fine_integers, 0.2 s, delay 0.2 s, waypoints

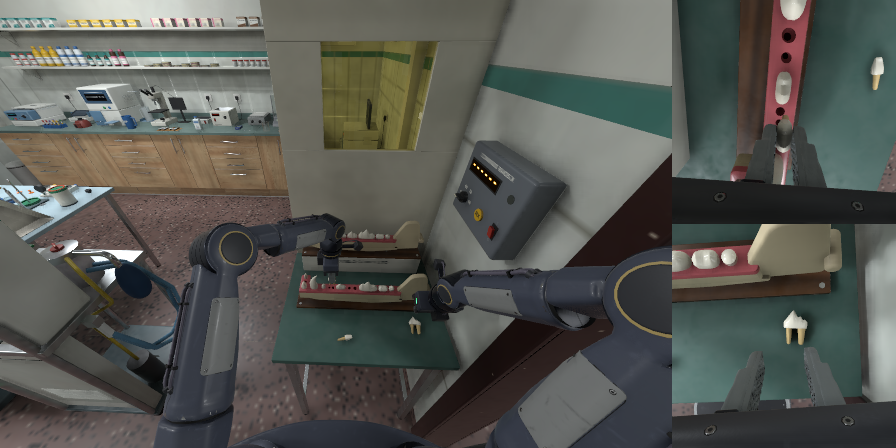R 428 -262 173, 34 1 -94, 0 -100 0, 35. L 561 18 152, -3 -1 -100, -100 1 3, 13. Base. Camera 59 -1 789, 78 1 -62, 1 -100 0
42843,-26176,17268,-30880,-23,-5490,3525,56132,1793,15152,21978,-22101,-178,1312,0,0,0

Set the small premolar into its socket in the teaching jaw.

42867,-26154,17262,-30916,-20,-5456,3525,56400,2139,13671,21979,-22511,54,901,14,-27,7
